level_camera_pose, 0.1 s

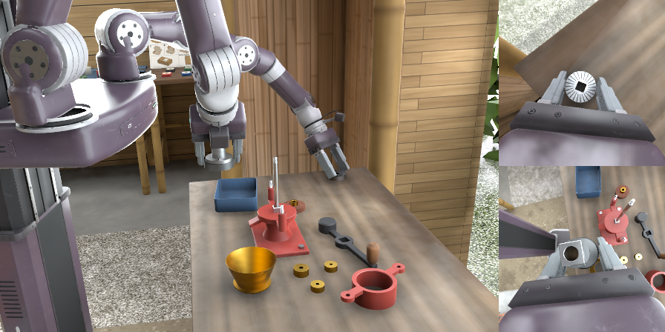R -73 306 899, -7 82 56, 99 1 12, 58. L 235 526 1358, 42 82 -39, -69 0 -72, 56. Base. Camera 552, -2 35 94, 100 5 0
R482576475493582556599501512058 L559632589542582461431500428056 B500500500

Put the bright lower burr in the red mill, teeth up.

R482576475493582556599501512047 L557625587540582459429500430047
